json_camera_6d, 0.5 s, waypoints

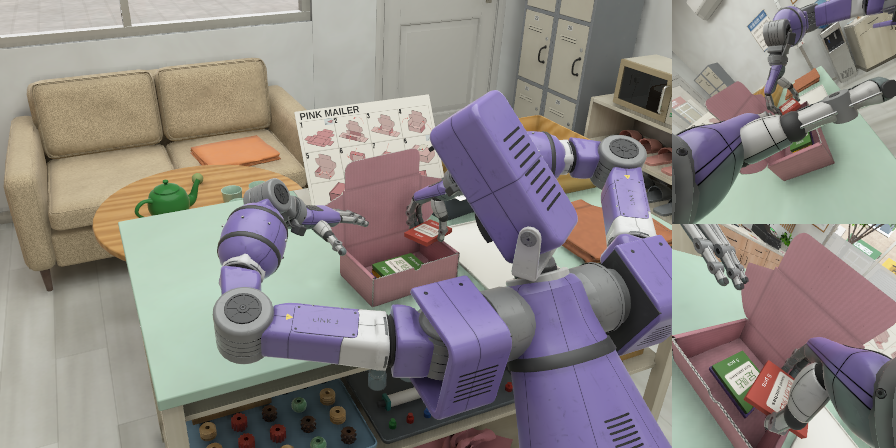R 211 14 1498, 1 88 47, -72 -32 61, 63, tips 16 8 125, 21 86 126, 4 86 125, -13 85 122. L -10 59 1376, 17 78 60, -73 51 -45, 96, tips 122 -2 32, 27 -142 99, 4 -151 104, -17 -143 100. Base. Camera 1679, -1 -88 -48
{"right": {"position": [0.211, 0.014, 1.498], "rotation": [-0.693, 0.349, -0.631, -0.721, -0.322, 0.613], "gripper": 0.063, "thumb": [0.016, 0.008, 0.125], "index": [0.021, 0.086, 0.126], "middle": [0.004, 0.086, 0.125], "ring": [-0.013, 0.085, 0.122]}, "left": {"position": [-0.010, 0.059, 1.376], "rotation": [0.658, 0.360, -0.661, -0.732, 0.510, -0.452], "gripper": 0.096, "thumb": [0.122, -0.002, 0.032], "index": [0.027, -0.142, 0.099], "middle": [0.004, -0.151, 0.104], "ring": [-0.017, -0.143, 0.100]}, "base": [0.000, 0.000, 0.000]}

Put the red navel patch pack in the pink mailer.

{"right": {"position": [0.146, 0.072, 1.506], "rotation": [-0.881, 0.230, -0.412, -0.472, -0.419, 0.775], "gripper": 0.048, "thumb": [0.015, 0.021, 0.124], "index": [0.021, 0.079, 0.126], "middle": [0.004, 0.082, 0.125], "ring": [-0.013, 0.083, 0.122]}, "left": {"position": [-0.009, 0.059, 1.376], "rotation": [0.658, 0.360, -0.661, -0.732, 0.511, -0.451], "gripper": 0.096, "thumb": [0.122, -0.001, 0.031], "index": [0.027, -0.142, 0.099], "middle": [0.004, -0.151, 0.105], "ring": [-0.017, -0.142, 0.100]}, "base": [0.000, 0.000, 0.000]}
